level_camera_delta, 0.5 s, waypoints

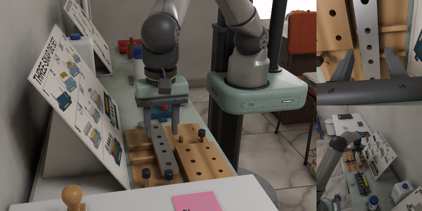R 2 378 655, 0 100 0, -98 0 -17, 50. Camera 421, -1 43 90, 100 1 0

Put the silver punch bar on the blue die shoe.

R501533500500500500500
